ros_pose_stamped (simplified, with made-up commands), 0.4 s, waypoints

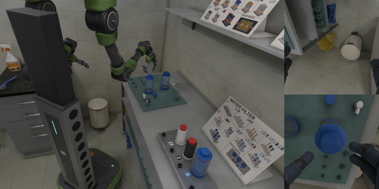R 623 -232 224, 0 1 -100, -89 45 1, 58, tips 0 -38 146, 12 36 147, -12 37 147. L 301 256 236, 40 -17 -90, -51 78 -37, 126, tips 0 75 145, 12 -74 147, -12 -74 147. Base. Camera -602 -806 883, 74 38 -56, 48 -88 4
right_pose: {position: {x: 0.6231, y: -0.2317, z: 0.2237}, orientation: {x: -0.524, y: 0.851, z: 0.003, w: 0.000}}
right_gripper: {position: 0.0580}
right_thumb: {thumb_x: 0.0000, thumb_y: -0.0384, thumb_z: 0.1457}
right_index: {index_x: 0.0115, index_y: 0.0363, index_z: 0.1466}
right_middle: {middle_x: -0.0115, middle_y: 0.0370, middle_z: 0.1469}
left_pose: {position: {x: 0.3011, y: 0.2556, z: 0.2362}, orientation: {x: -0.300, y: 0.927, z: -0.147, w: 0.171}}
left_gripper: {position: 0.1261}
left_thumb: {thumb_x: 0.0000, thumb_y: 0.0752, thumb_z: 0.1454}
left_index: {index_x: 0.0115, index_y: -0.0741, index_z: 0.1465}
left_middle: {middle_x: -0.0115, middle_y: -0.0741, middle_z: 0.1465}
base: {forward: 0.0000, left: 0.0000, turn_left: 0.000}

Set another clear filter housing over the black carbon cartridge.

right_pose: {position: {x: 0.6228, y: -0.2365, z: 0.1782}, orientation: {x: -0.532, y: 0.847, z: -0.001, w: -0.001}}
right_gripper: {position: 0.0581}
right_thumb: {thumb_x: 0.0000, thumb_y: -0.0384, thumb_z: 0.1458}
right_index: {index_x: 0.0115, index_y: 0.0367, index_z: 0.1467}
right_middle: {middle_x: -0.0115, middle_y: 0.0369, middle_z: 0.1470}
left_pose: {position: {x: 0.3009, y: 0.2555, z: 0.2363}, orientation: {x: -0.300, y: 0.927, z: -0.146, w: 0.171}}
base: {forward: -0.0001, left: 0.0000, turn_left: 0.000}
